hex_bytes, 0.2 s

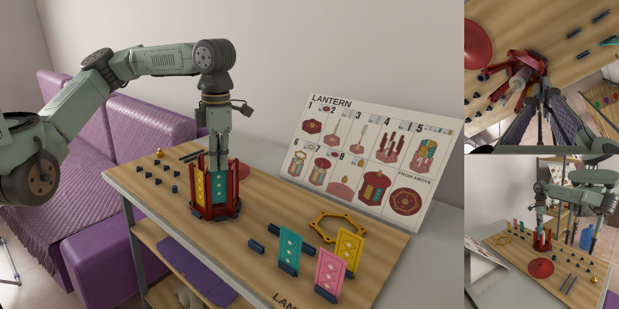R -35 308 598, 1 100 -2, 25 -2 -97, 2. Base. Camera 480, 0 43 90, 100 0 0

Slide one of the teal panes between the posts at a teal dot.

8007FE826800800800FFF800800800
